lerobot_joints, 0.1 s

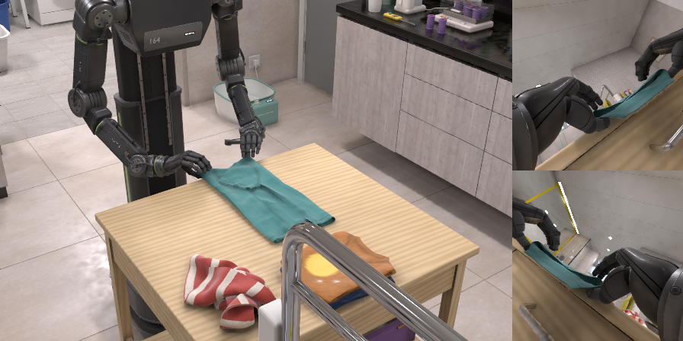R joints -19 9 -13 88 -29 41 31, 409 -69 833, 75 52 -41, 34 23 91, 23, tips 13 22 104, 17 57 105, 4 59 105, -11 56 102, -23 58 92. L joints -18 12 -16 89 -23 39 28, 409 67 835, 74 -53 -41, -34 24 -91, 25, tips 13 -20 104, 17 -58 106, 3 -57 105, -10 -56 102, -23 -58 92. Torso joints 791. Base. Camera 1847 -839 1776, -72 48 -50, 55 83 -1
{"right_j1.pos": -18.8, "right_j2.pos": 8.8, "right_j3.pos": -12.8, "right_j4.pos": 88.2, "right_j5.pos": -28.7, "right_j6.pos": 40.8, "right_j7.pos": 31.4, "right_grip.pos": 29, "right_thumb_x.pos": 12.9, "right_thumb_y.pos": 22.2, "right_thumb_z.pos": 103.9, "right_index_x.pos": 17.2, "right_index_y.pos": 57.5, "right_index_z.pos": 105.2, "right_middle_x.pos": 3.6, "right_middle_y.pos": 59.0, "right_middle_z.pos": 105.1, "right_ring_x.pos": -10.5, "right_ring_y.pos": 56.1, "right_ring_z.pos": 101.9, "right_little_x.pos": -23.1, "right_little_y.pos": 57.9, "right_little_z.pos": 91.8, "left_j1.pos": -17.9, "left_j2.pos": 12.0, "left_j3.pos": -16.4, "left_j4.pos": 88.6, "left_j5.pos": -22.7, "left_j6.pos": 39.1, "left_j7.pos": 27.6, "left_grip.pos": 31, "left_thumb_x.pos": 12.8, "left_thumb_y.pos": -20.1, "left_thumb_z.pos": 104.5, "left_index_x.pos": 17.3, "left_index_y.pos": -58.1, "left_index_z.pos": 105.5, "left_middle_x.pos": 3.5, "left_middle_y.pos": -57.1, "left_middle_z.pos": 105.3, "left_ring_x.pos": -10.1, "left_ring_y.pos": -56.1, "left_ring_z.pos": 102.2, "left_little_x.pos": -23.4, "left_little_y.pos": -58.1, "left_little_z.pos": 91.9, "t1.pos": 790.6, "forward.pos": 0.0, "left.pos": 0.0, "turn_left.pos": 0.0}

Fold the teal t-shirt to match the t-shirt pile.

{"right_j1.pos": -18.8, "right_j2.pos": 8.9, "right_j3.pos": -12.8, "right_j4.pos": 88.3, "right_j5.pos": -28.7, "right_j6.pos": 40.8, "right_j7.pos": 31.4, "right_grip.pos": 24, "right_thumb_x.pos": 12.8, "right_thumb_y.pos": 22.2, "right_thumb_z.pos": 104.9, "right_index_x.pos": 17.2, "right_index_y.pos": 56.5, "right_index_z.pos": 105.2, "right_middle_x.pos": 3.6, "right_middle_y.pos": 58.0, "right_middle_z.pos": 105.1, "right_ring_x.pos": -10.5, "right_ring_y.pos": 55.1, "right_ring_z.pos": 101.9, "right_little_x.pos": -23.1, "right_little_y.pos": 56.9, "right_little_z.pos": 91.8, "left_j1.pos": -17.9, "left_j2.pos": 12.1, "left_j3.pos": -16.4, "left_j4.pos": 88.7, "left_j5.pos": -22.6, "left_j6.pos": 39.1, "left_j7.pos": 27.7, "left_grip.pos": 23, "left_thumb_x.pos": 12.8, "left_thumb_y.pos": -22.1, "left_thumb_z.pos": 104.5, "left_index_x.pos": 17.3, "left_index_y.pos": -56.1, "left_index_z.pos": 105.5, "left_middle_x.pos": 3.5, "left_middle_y.pos": -56.1, "left_middle_z.pos": 105.3, "left_ring_x.pos": -10.1, "left_ring_y.pos": -55.1, "left_ring_z.pos": 102.2, "left_little_x.pos": -23.4, "left_little_y.pos": -57.1, "left_little_z.pos": 91.9, "t1.pos": 790.6, "forward.pos": 0.1, "left.pos": 0.0, "turn_left.pos": 0.0}
